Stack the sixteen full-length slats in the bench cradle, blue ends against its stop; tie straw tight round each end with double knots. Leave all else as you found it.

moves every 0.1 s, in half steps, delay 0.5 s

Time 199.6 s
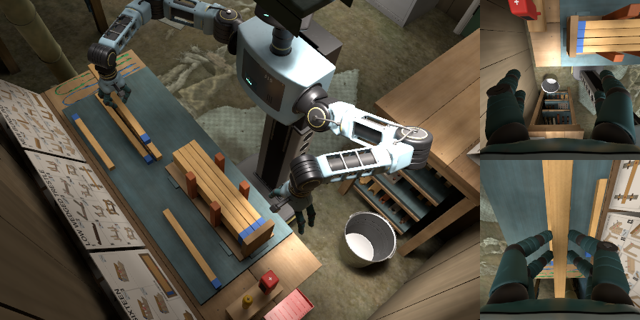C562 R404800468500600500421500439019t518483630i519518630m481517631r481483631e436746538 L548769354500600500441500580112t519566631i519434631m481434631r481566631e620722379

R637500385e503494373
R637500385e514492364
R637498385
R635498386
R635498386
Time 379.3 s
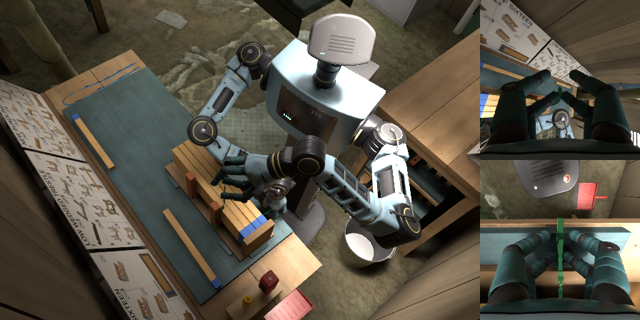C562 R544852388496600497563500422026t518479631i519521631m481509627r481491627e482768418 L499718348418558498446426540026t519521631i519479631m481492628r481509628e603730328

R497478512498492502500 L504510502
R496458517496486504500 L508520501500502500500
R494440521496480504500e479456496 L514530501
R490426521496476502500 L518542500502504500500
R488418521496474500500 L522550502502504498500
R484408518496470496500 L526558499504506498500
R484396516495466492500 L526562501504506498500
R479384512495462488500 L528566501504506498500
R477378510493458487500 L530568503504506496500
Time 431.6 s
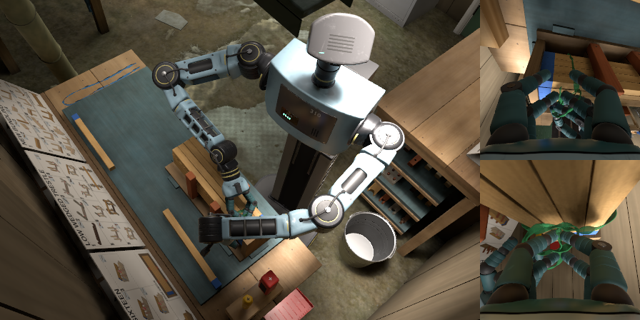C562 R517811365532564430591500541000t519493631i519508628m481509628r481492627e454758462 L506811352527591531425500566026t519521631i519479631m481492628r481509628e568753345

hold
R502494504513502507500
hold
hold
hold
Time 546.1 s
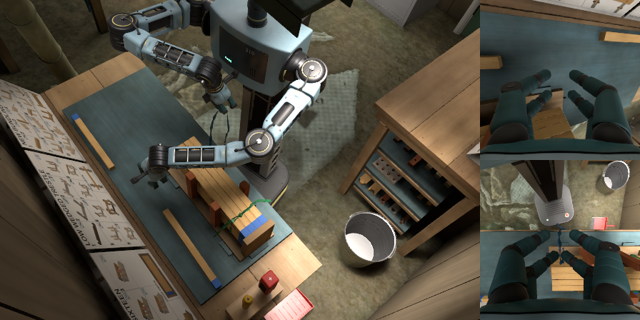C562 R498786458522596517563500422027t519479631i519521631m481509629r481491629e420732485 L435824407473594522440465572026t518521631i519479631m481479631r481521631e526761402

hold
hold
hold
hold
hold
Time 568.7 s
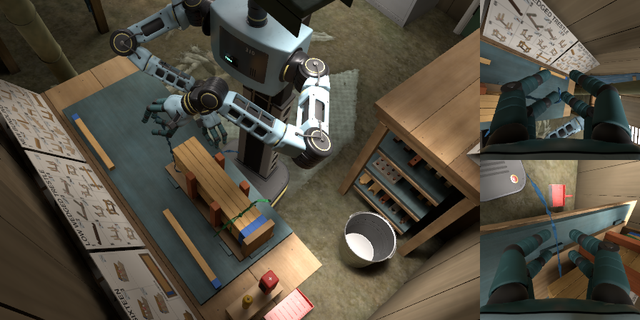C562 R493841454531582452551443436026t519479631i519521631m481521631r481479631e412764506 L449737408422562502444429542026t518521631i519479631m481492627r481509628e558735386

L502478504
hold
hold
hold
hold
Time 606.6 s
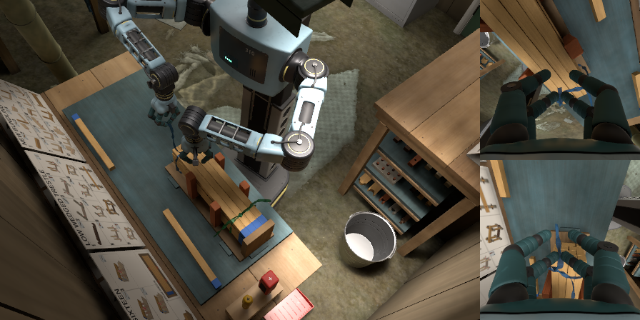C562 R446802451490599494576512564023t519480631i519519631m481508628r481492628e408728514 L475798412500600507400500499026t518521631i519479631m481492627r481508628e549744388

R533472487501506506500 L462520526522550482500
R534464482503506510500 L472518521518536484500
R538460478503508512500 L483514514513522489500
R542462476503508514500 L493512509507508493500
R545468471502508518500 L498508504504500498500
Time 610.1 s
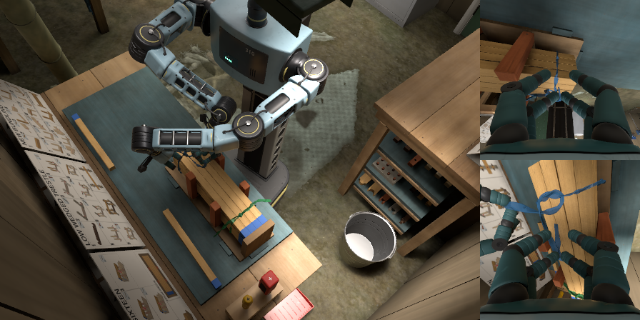C562 R481806415469592475584539539023t519480631i519519631m481508628r481492628e439728470 L454806416524593528425500566026t518521631i519479631m481492627r481508628e517750407

hold
hold
hold
hold
hold
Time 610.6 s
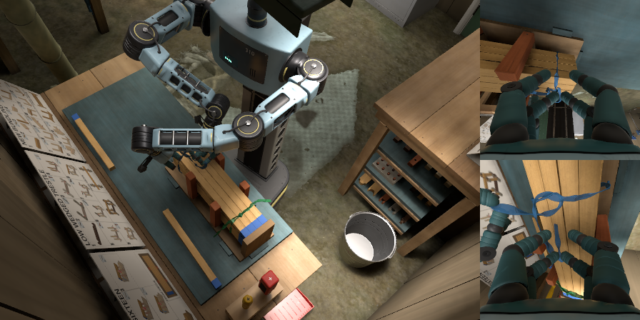C562 R480809417476591467580537546023t519480631i519519631m481508628r481492628e435728472 L454806415524593528425500566026t518521631i519479631m481492627r481508628e517750407

Rt500502500i500498500
hold
hold
hold
hold
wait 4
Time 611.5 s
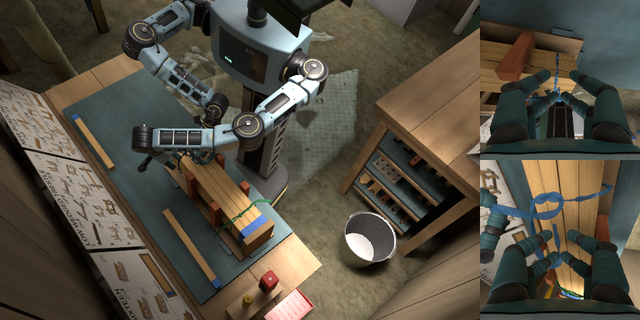C562 R480810417477591466580538547019t519482631i519517631m481508628r481492628e434728473 L454806415524593528425500566026t518521631i519479631m481492627r481508628e517750407

R500500502500496500500
R498502502500494500500 L504500500
R496504502500490500500 L504500498
R494504505500488500500 L506500497
R494504505 L508500495
R495504507502494502500 L510500495
R493504509504496504500 L510500495
R493502511507498505500 L509500493
R491502513509500507500 L509500493
R491502515511502507500 L508500495
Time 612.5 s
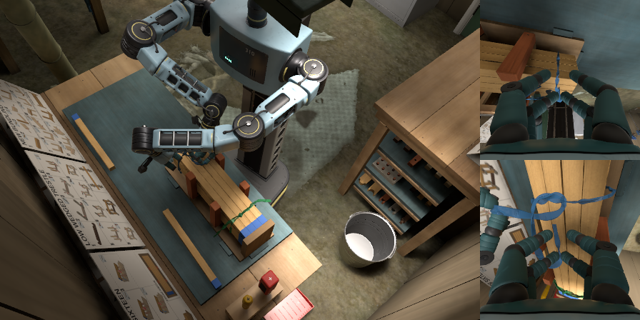C562 R479810417479591465577538552019t519482631i519517631m481508628r481492628e433728474 L454806415524593528425500566026t518521631i519479631m481492627r481508628e517750406

R493502513509502507500 L508500497
R495500511507502505500
L504500500
R498498504502500502500
hold
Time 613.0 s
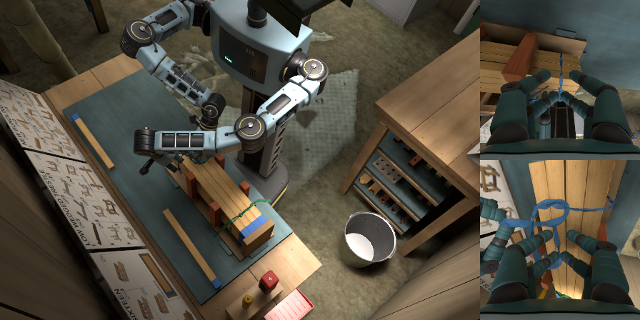C562 R478811419476592469575538555019t519482631i519517631m481508628r481492628e433728474 L456807413524593528425500566026t518521631i519479631m481492627r481508628e519750405

hold
hold
R502500502502502502500 L502504502
R502500502504504504500 L502508502
R502500502507506507500 L502516500
R500500500509508509500 L500522498
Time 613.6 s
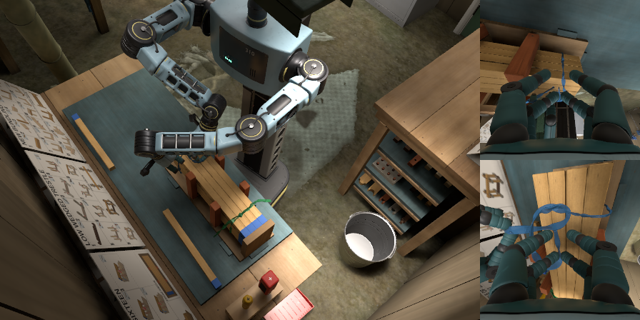C562 R477811420474592472574538555019t519482631i519517631m481508628r481492628e433728474 L456807412524593528425500566026t518521631i519479631m481492627r481508628e519750405

R500500500511510507500 L500522498
R500500500511510505500 L502520498
R498498502508508503500 L504512498500500500500
R496498504506506499500 L506506497
R495498509506504497500 L508500497
R491496509505504493500 L510500495
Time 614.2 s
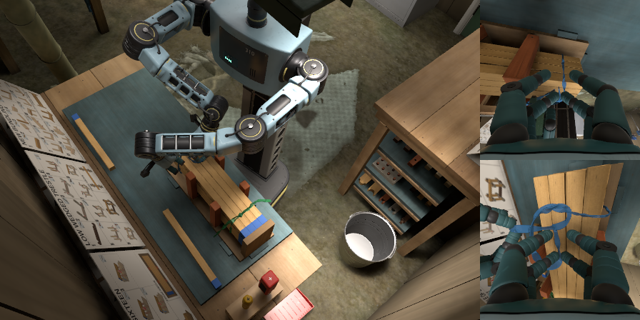C562 R476811420471592476575538555019t519482631i519517631m481508628r481492628e435728472 L456809412524593528425500566026t518521631i519479631m481492627r481508628e519751405

R489496511505504493500 L510498495
R489496511505504491500 L510498497
R491496509505504489500 L508498499
R493496507505504487500 L508498501
R492496505507504485500 L508498503502500498500
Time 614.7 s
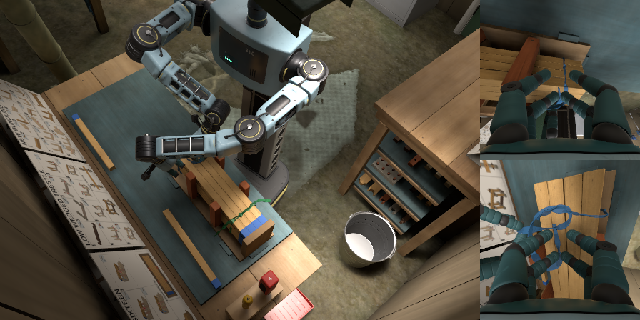C562 R476811420468593483577536553019t519482631i519517631m481508628r481492628e437729471 L456812411524593528425500566026t518521631i519479631m481492627r481508628e519752406

R492496503506506483500 L509498507504500496500
R494496503506504483500
R496496502507504485500 L507498507504500496500
R498498502
hold
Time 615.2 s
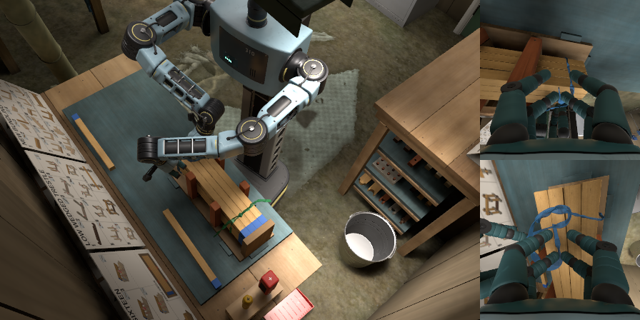C562 R474811422475596488581528552019t519482631i519517631m481508628r481492628e432730474 L458812410524593528425500566026t518521631i519479631m481492627r481508628e520752404

hold
hold
hold
hold
Ri500494500
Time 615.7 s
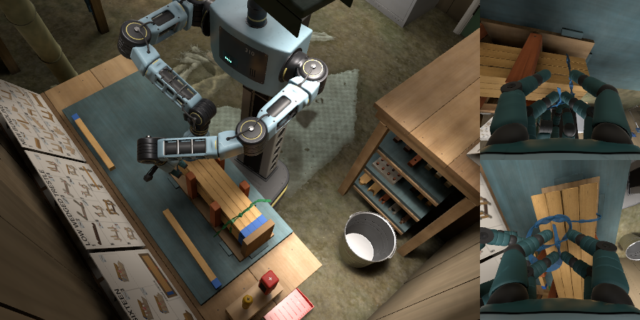C562 R473810422484598492585518550019t519482631i519517631m481508628r481492628e429731476 L459811411527591530425500566026t518521631i519479631m481492627r481508628e520752405

hold
hold
hold
hold
hold
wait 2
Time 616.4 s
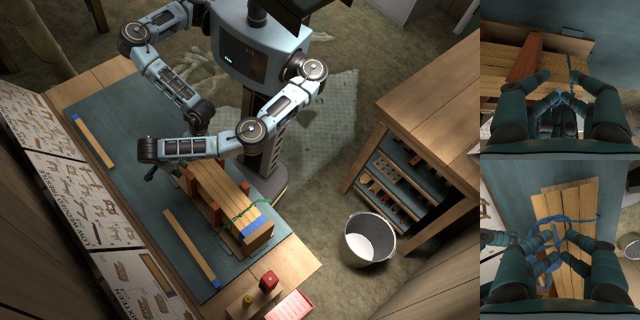C562 R473810422484598493585517550016t519482631i519514631m481508628r481492628e429731476 L459811411527591531425500566026t518521631i519479631m481492627r481508628e520752405

hold
R498500502495500494500
R496500504489500487500e476498523
R491502507479502476500
R487502509471502469500
R485504512466502461500 L500498502
R487504511462502460500
R487504507460502460500
R491504507458502462500 L504496500
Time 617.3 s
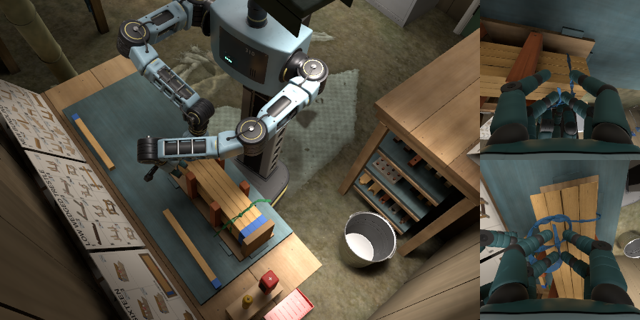C562 R473811422487599491585516550013t519482631i519511631m481508628r481492628e428731477 L459811411527591531425500566026t518521631i519479631m481492627r481508628e520752405

R493502507458504466500
R497502506459504468500
R499500506459504472500m500487493 L504498500
R498500504461504474500
R500500504463504476500 L502498500
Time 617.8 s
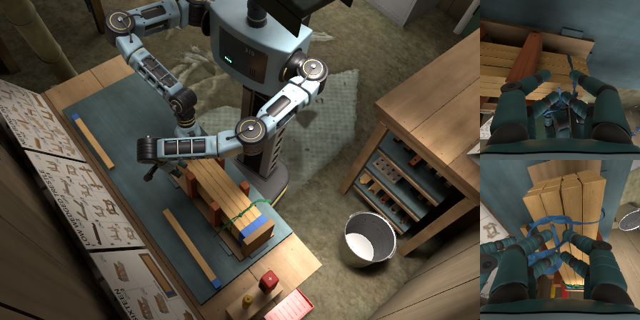C562 R470811423512593465589505546013t519482631i519511631m481508628r481492628e412737497 L459811411527591531425500566026t518521631i519479631m481492627r481508628e520752405

R500500504468504479500
R502500504474502483500
R502500502481502488500
R502500502487500493500
hold
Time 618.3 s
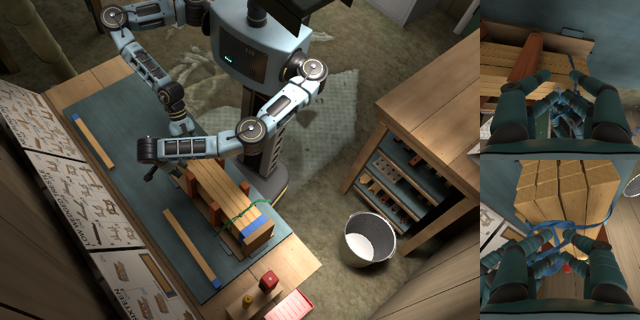C562 R469811423528577443590500543013t519482631i519511631m481508627r481491628e407745510 L459811411527591531425500566026t518521631i519479631m481492627r481508628e520752405

hold
hold
hold
hold
hold
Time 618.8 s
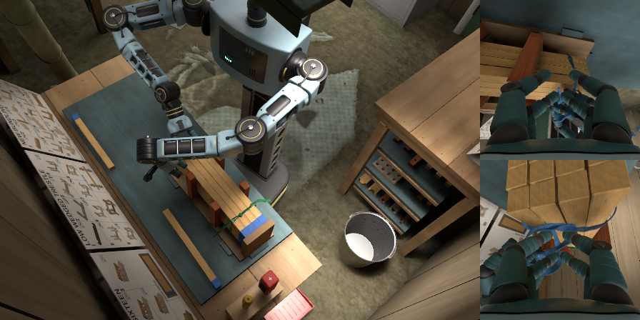C562 R469811423534563430591497542013t519482631i519511631m481508627r481491628e406753520 L459811411527591530425500566026t518521631i519479631m481492627r481508628e520752405

R504500500 L506498499
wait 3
R504498502 L504498502
hold
hold
Rt500514499i500488495
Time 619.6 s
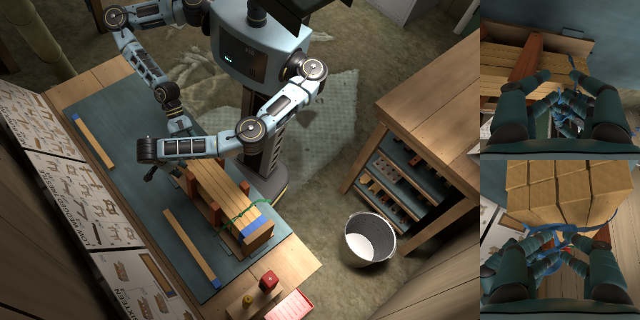C562 R469811423535562429591497542013t519482631i519511631m481508627r481491628e406754520 L459811411527591530425500566026t518521631i519479631m481492627r481508628e520752405

hold
hold
hold
hold
hold
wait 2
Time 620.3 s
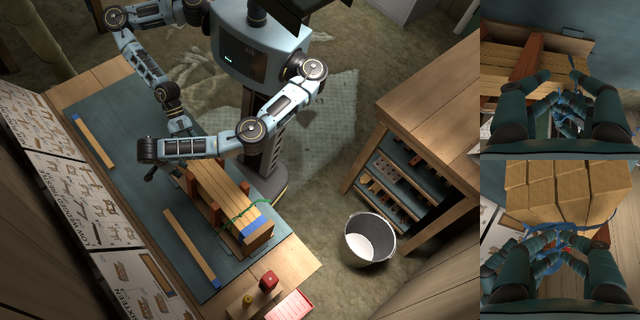C562 R469811423535562429591497542001t519490631i519507629m481508627r481491628e406754520 L459811411527591530425500566026t518521631i519479631m481492627r481508628e520752404

hold
R502498502508502503500
R502496504517502508500
R504492504530504515500
R504488504540506522500
R507486505549508525500
R507486505553508527500e525426409 Le496498502
R507486505547506523500
R507488505536504518500
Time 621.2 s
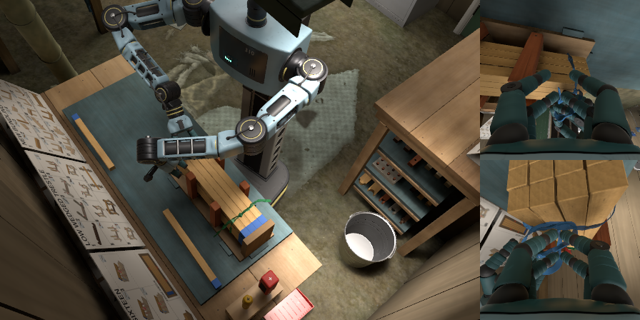C562 R469811424533566432591497541001t519491632i519508630m481508627r481491628e406752519 L459811411527591530425500566026t518521631i519479631m481492627r481508628e520752404

R504492504523502512500
hold
hold
hold
hold
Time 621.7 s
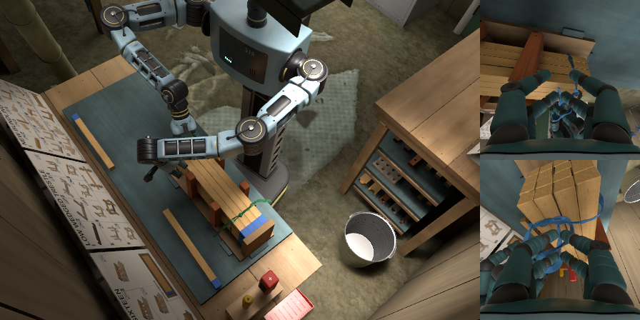C562 R469809425517589457593499536001t519491632i519508630m481508627r481491628e410738502 L459811410527591531425500566026t518521631i519479631m481492627r481508628e520752404

Rm500508504r500492504
Rm500513504r500490504
Rr500491503
Rm500511502
Rm500510501
Rm500510500
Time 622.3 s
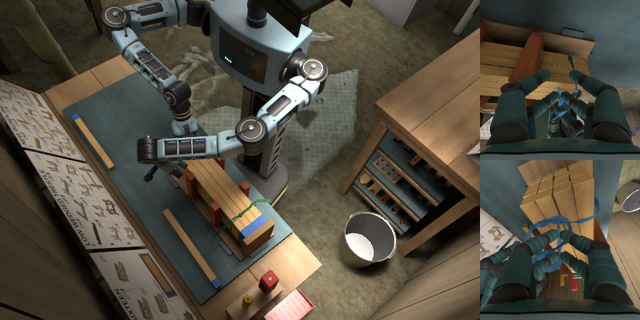C562 R469809425515591462593500536001t519491632i519508630m481508627r481491628e411737499 L459811410527591530425500566026t518521631i519479631m481492627r481508628e520752404

Rm500510500
Rm500509500
hold
hold
hold
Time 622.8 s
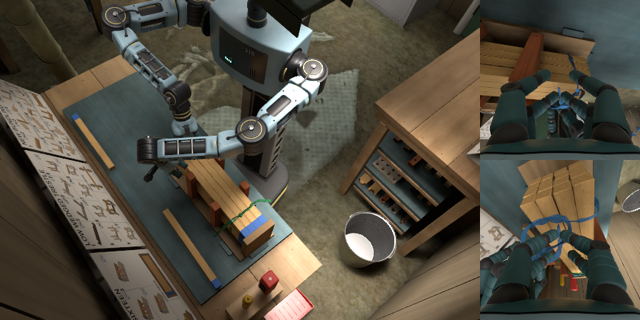C562 R469809425515591462593500536001t519491632i519508630m481522632r481482631e411737499 L459811410527591531425500566026t518521631i519479631m481492627r481508628e520752404

R502498504492502499500
R502496504483506496500 L502498502500500502500
R505492506473510491500 L500496504498502502500
R507490507465512488500 L499494506
R507488509465514488500 L499494508496502504500
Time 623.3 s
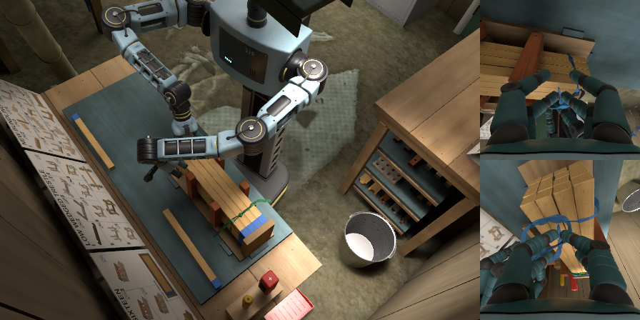C562 R469809425515591462593500536001t519491632i519508630m481533632r481482631e411737499 L459811410527591531425500566026t518521631i519479631m481492627r481508628e520752404

R507488511467514489500 L497494508494502505500
R505484514475516494500 L497494506494502505500
R506484516482518498500 L497492506494502505500
R502482520490520499500 L497492508495502507500
R502484522494522499500 L497494508495502507500
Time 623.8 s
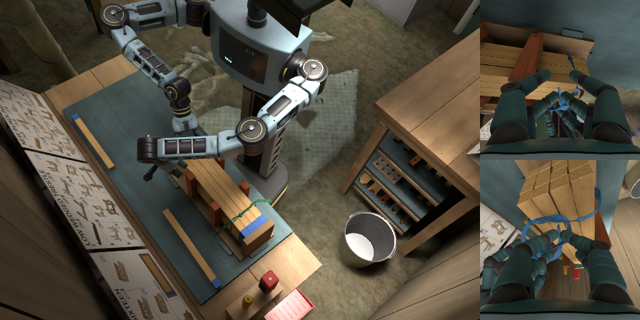C562 R470808425516584448595500530001t519491632i519508630m481533632r481482631e409739504 L459810411526592530425500566026t518521631i519479631m481492627r481508628e520751404

R504488522500524498500 L497494508493504507500
R508492519506528497500 L495496507493504507500
R512496519514534499500 L493496507491504509500
R516498516520540500500 L492498505491504511500
R520500516526544499500 L490498505489504513500
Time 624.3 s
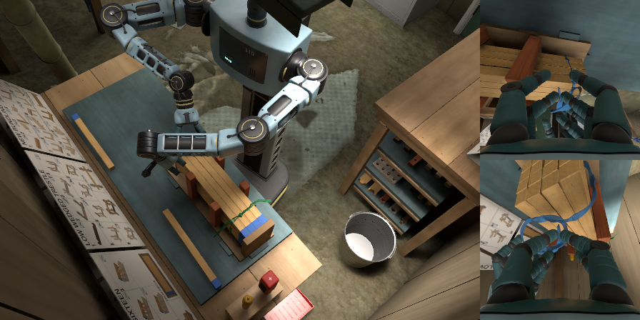C562 R470804428512575435598501519001t519491632i519508630m481533632r481482631e407745511 L457809412524594526426500568026t518521631i519479631m481492627r481508628e521750403

R522500516530546499500 L490500503485504514500
R524502516534548497500 L488502503484504516500
R526504517535550492500e537500428 L486502505484504518500
R528508519539552486500e536506438 L486502505484504518500
R528510521542556482500e533512448 L486502503484506518500
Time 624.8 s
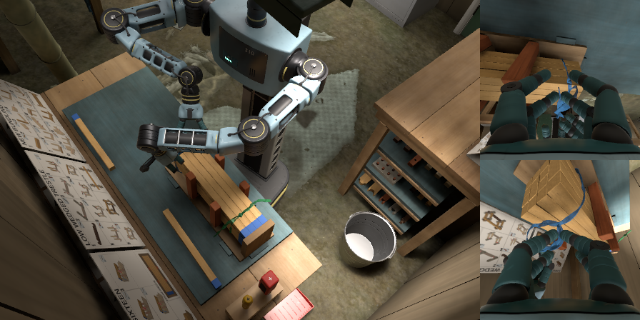C562 R471803432499579439600499496001t519491632i519508630m481533632r481482631e408746507 L455809413519596520428500570026t518521631i519479631m481492627r481508628e521749403

R528512521542554478500e532520459 L488502503486504516500
R528512519540552478500e523522469 L490502503487504513500
R524512516534542480500 L492500503491504511500
R518510514527530485500 L494500503493502509500
R511506509515518490500
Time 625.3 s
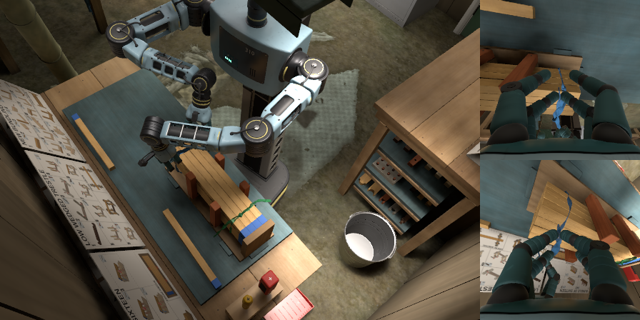C562 R476805436486593466591499459001t519491632i519508630m481533632r481482631e416747490 L452809413507599507430500572026t518521631i519479631m481492627r481508627e523747401

hold
hold
hold
hold
R504500504502502498500 L502500500
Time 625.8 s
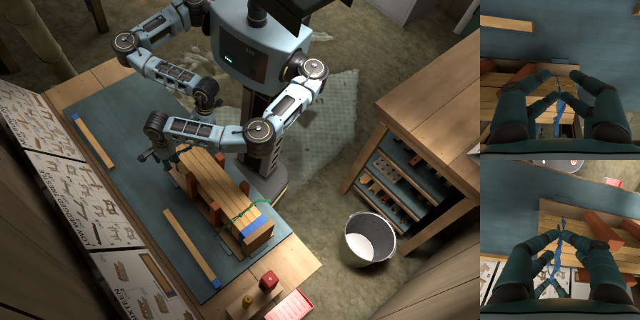C562 R480807439492599491576500435001t519491632i519508630m481533632r481482631e420751485 L449810413500600500432500573026t518521631i519479631m481492627r481508627e525747400

R507502505504502498500 L500500500
R509506507507504493500 L498502498498500500500
R513508509509506491500 L496502496498500502500
R517512510513508487500 L493504495496500502500
R520514514514510484500 L491504493496500504500
R522514516516510484500 L489504491
R522514516516510484500 L489504491496500504500
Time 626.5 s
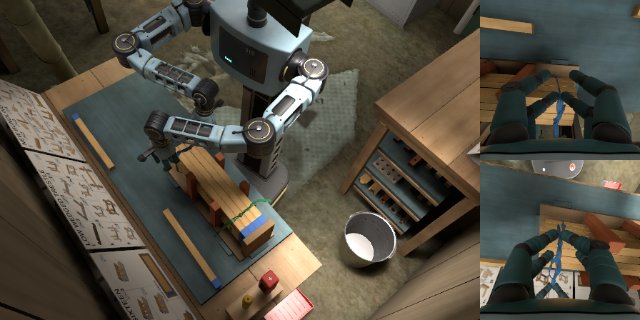C562 R480808440494600493575500434001t519491632i519508630m481533632r481482631e420752485 L449810413500600500432500573026t518521631i519479631m481492627r481508627e525747400

R520514514516510484500 L489502493
R518512514514508484500 L491502495
R515510511511508489500 L493502495498500502500
R511508509507506491500 L496502496498500502500
hold
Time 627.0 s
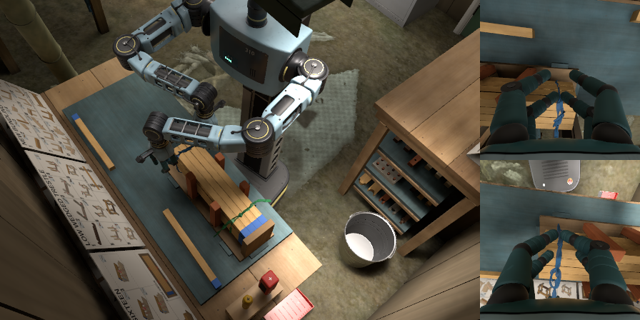C562 R484810442502600502571500430001t519491632i519508630m481533632r481482631e420755486 L447811412498600498432500573026t518521631i519479631m481492627r481508627e524747400

hold
hold
hold
hold
hold
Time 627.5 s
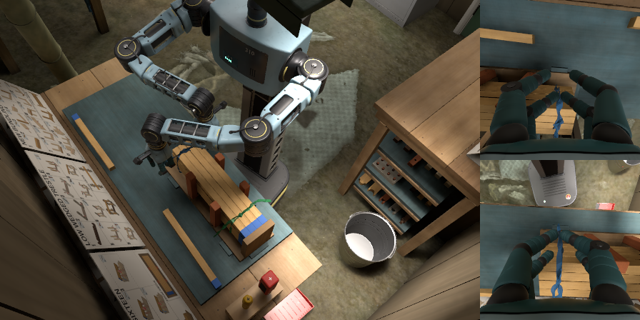C562 R487813445512599510567500426001t519491632i519508630m481533632r481482631e421758486 L445812410497600497432500573026t518521631i519479631m481492627r481508627e523748401

Rm500489500
hold
Rm500489500
Rm500491499
hold
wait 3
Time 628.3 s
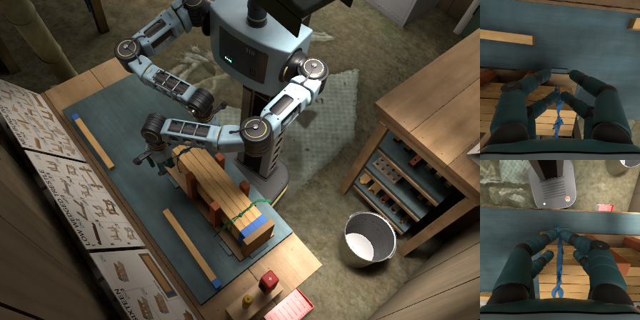C562 R487813445513599511566500425001t519491632i519508630m481527632r481482631e421759487 L445812410496600497432500573026t518521631i519479631m481492627r481508627e523748401

hold
Rm500488497r500513496
Rm500486495r500514495
Rm500486495r500514495
Rm500486494r500513494
Rm500487493r500513493
hold
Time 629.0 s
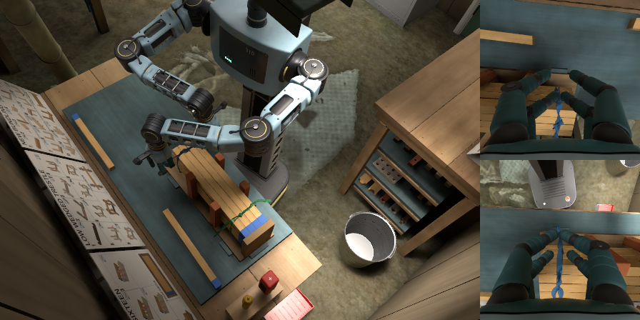C562 R487813445513599511566500425001t519491632i519508630m481518631r481482631e421759487 L445812410496600497432500573026t518521631i519479631m481492627r481508627e523748401

Rm500487493
Rr500513493
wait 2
R504498504 L500498500
R507498505 L498498498
R511500509 L493498495
R513500511 L491498493
R515500512 L489498491
R515500512 L489498491
R515500512 L489500491
L493500493
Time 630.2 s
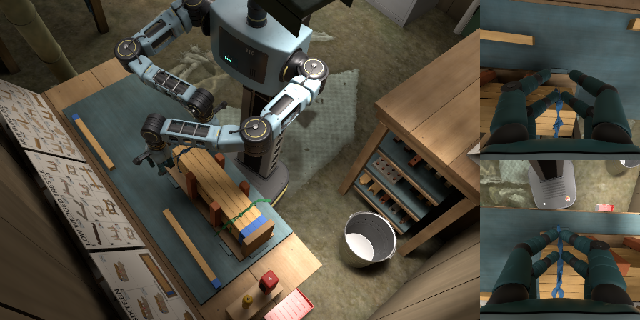C562 R487813445513599511566500425001t519491632i519508630m481509628r481492628e421759487 L445812410496600497432500573026t518521631i519479631m481492627r481508627e523748401

R509498507 L496498496
hold
hold
hold
R502500502
